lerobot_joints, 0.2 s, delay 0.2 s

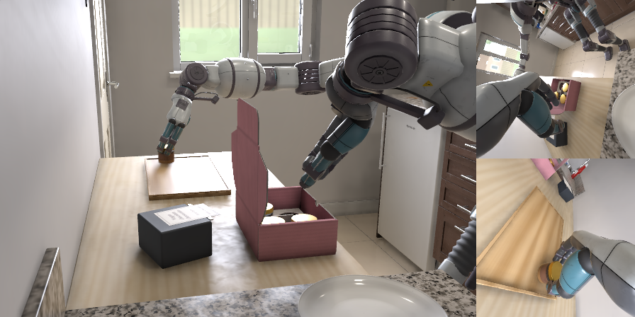R joints 81 66 -48 75 100 -59 -77, 818 -578 65, 37 -19 -91, 42 91 -2, 48, tips 22 24 153, 30 92 154, 6 93 154. L joints 101 49 -53 72 118 -98 -117, 806 311 226, 38 -37 -85, 70 71 0, 36, tips 22 -30 153, 30 -86 154, 6 -87 154. Torso joints 429. Base. Camera 1194 947 445, -36 -89 -26, -93 38 0
{"right_j1.pos": 81.4, "right_j2.pos": 66.2, "right_j3.pos": -48.2, "right_j4.pos": 75.0, "right_j5.pos": 99.9, "right_j6.pos": -58.7, "right_j7.pos": -76.7, "right_grip.pos": 40, "right_thumb_x.pos": 21.9, "right_thumb_y.pos": 24.3, "right_thumb_z.pos": 153.0, "right_index_x.pos": 29.9, "right_index_y.pos": 92.0, "right_index_z.pos": 154.3, "right_middle_x.pos": 5.8, "right_middle_y.pos": 92.8, "right_middle_z.pos": 154.4, "left_j1.pos": 101.0, "left_j2.pos": 48.6, "left_j3.pos": -52.8, "left_j4.pos": 72.1, "left_j5.pos": 118.5, "left_j6.pos": -97.8, "left_j7.pos": -117.2, "left_grip.pos": 30, "left_thumb_x.pos": 21.8, "left_thumb_y.pos": -29.8, "left_thumb_z.pos": 153.1, "left_index_x.pos": 29.6, "left_index_y.pos": -86.3, "left_index_z.pos": 154.4, "left_middle_x.pos": 6.0, "left_middle_y.pos": -86.7, "left_middle_z.pos": 154.5, "t1.pos": 429.3, "forward.pos": 0.0, "left.pos": 0.0, "turn_left.pos": 0.0}

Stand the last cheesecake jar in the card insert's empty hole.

{"right_j1.pos": 84.2, "right_j2.pos": 66.8, "right_j3.pos": -47.0, "right_j4.pos": 76.2, "right_j5.pos": 98.9, "right_j6.pos": -62.3, "right_j7.pos": -74.3, "right_grip.pos": 28, "right_thumb_x.pos": 22.3, "right_thumb_y.pos": 37.7, "right_thumb_z.pos": 150.6, "right_index_x.pos": 29.7, "right_index_y.pos": 83.0, "right_index_z.pos": 153.4, "right_middle_x.pos": 5.9, "right_middle_y.pos": 86.8, "right_middle_z.pos": 153.4, "left_j1.pos": 101.0, "left_j2.pos": 48.6, "left_j3.pos": -52.8, "left_j4.pos": 72.2, "left_j5.pos": 118.5, "left_j6.pos": -97.8, "left_j7.pos": -117.2, "left_grip.pos": 31, "left_thumb_x.pos": 21.7, "left_thumb_y.pos": -30.1, "left_thumb_z.pos": 153.1, "left_index_x.pos": 29.6, "left_index_y.pos": -86.9, "left_index_z.pos": 154.6, "left_middle_x.pos": 6.0, "left_middle_y.pos": -86.7, "left_middle_z.pos": 154.5, "t1.pos": 429.4, "forward.pos": 0.0, "left.pos": -0.1, "turn_left.pos": 0.0}
